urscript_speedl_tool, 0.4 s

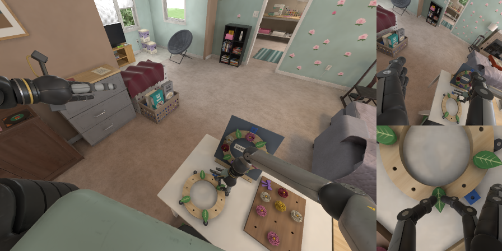R 194 816 274, -25 96 -8, -30 0 95, 6, tips 0 -13 143, 23 100 132, 0 10 145, -23 103 129. L -303 245 395, 50 42 76, 86 -34 -37, 126, tips 0 76 145, 23 -74 147, 0 -74 147, -23 -74 147. Base. Camera 862, 0 73 68, 100 0 0

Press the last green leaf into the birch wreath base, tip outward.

speedl(in_tool([0.006, 0.004, -0.036, 0.00, 0.00, 0.00]), a=5) # right
rq_move(255) # right
set_thumb([0.000, 0.033, -0.016]) # right
set_index([0.000, -0.020, 0.016]) # right
set_middle([0.000, -0.058, -0.029]) # right
set_ring([0.000, -0.020, 0.017]) # right
speedl(in_tool([0.001, -0.001, 0.006, 0.00, 0.00, 0.00]), a=5) # left
rq_move(0) # left
set_thumb([0.000, 0.000, 0.000]) # left
set_index([0.000, 0.000, 0.000]) # left
set_middle([0.000, 0.000, 0.000]) # left
set_ring([0.000, 0.000, 0.000]) # left
set_base([0.000, 0.000, 0.000])
